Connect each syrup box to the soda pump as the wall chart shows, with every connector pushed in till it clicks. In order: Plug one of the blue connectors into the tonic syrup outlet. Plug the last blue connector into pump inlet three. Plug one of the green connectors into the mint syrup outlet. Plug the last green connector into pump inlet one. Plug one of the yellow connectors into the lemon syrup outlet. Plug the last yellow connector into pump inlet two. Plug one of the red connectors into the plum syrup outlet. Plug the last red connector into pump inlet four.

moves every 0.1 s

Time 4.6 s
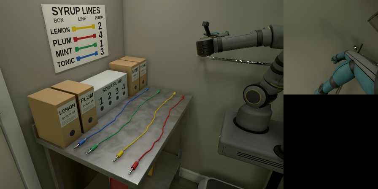C525 R587522480501494600600498499080t513490603i518589604m503589605e634518411

R500500501
Rm500499500
Ri498500500m500484499
Ri496500500m500463488
Ri496500500m501454468
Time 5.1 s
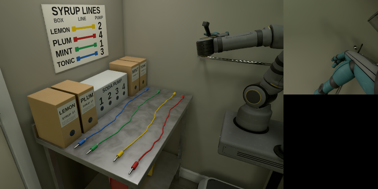C525 R587522480501494600600498499072t513490603i515589604m503561599e634518411

Ri497500500m502466463
hold
hold
Rm500499494
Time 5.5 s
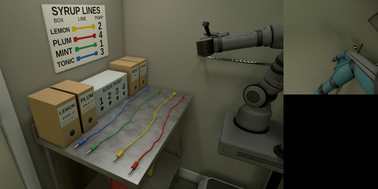C525 R587522480501494600600498499060t513490603i513589604m505537566e634518411

hold
R499498501
R499492501e500492500
R499484502e500483500
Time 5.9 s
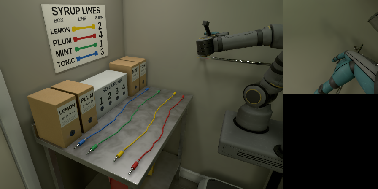C525 R587520480501494600600498499060t513489603i513589604m505537563e634517411

R500475502e500475500
R500467502e501472500
R500466501e501472500
R500467501e500472500
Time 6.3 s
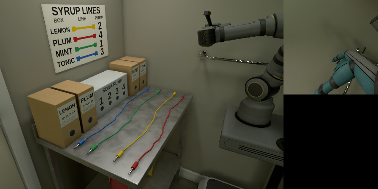C525 R587511480501494600600498499060t513489603i513589604m505536563e634509411

R500471501e500472500
R499471501e500472500
R499473501e500472500
R499473501e500472500
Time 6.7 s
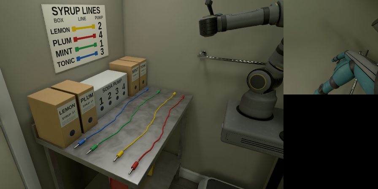C525 R587502480501494600600498499060t513489603i513589604m505536563e634501411

R500473502e500472500
R500474502e500472500
R500478502e499472500
R500485501e499479500
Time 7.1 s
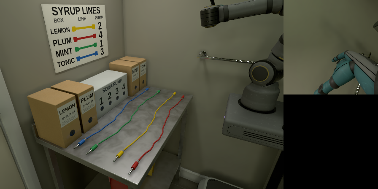C525 R587494480501494600600498499060t513489603i513589604m505536563e634492411

R499493501
hold
hold
hold
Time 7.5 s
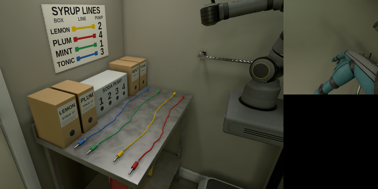C525 R587493480501494600600498499060t513489603i513589604m505536563e634489412

B502502500
B508510500
B518522500
B527533500
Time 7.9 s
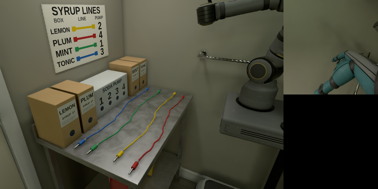C525 R581493477501494600600498499060t513489603i513589604m505536563e629489409

B533541501
B535544501
B533541500
B528534500
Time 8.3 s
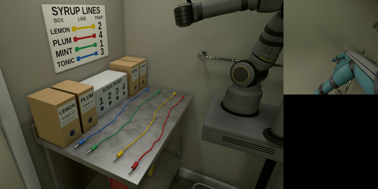C525 R559493467501494600600498499060t513489603i513589604m505536563e609489400

B519524500
B509511500
hold
hold
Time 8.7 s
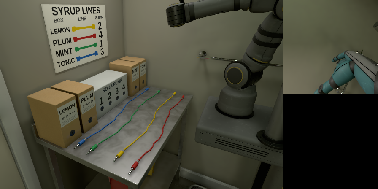C525 R555493466501494600600498499060t513489603i513589604m505536563e602489397

hold
hold
hold
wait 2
R498500504500499499500
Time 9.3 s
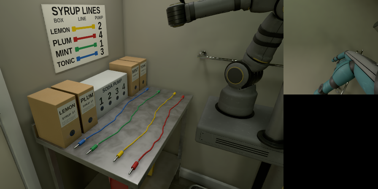C525 R555493465501494600600498499060t513489603i513589604m505536563e602489397

R494500512500498496500
R488500523499495490500
R481502537498492484500
R473505550497488476500
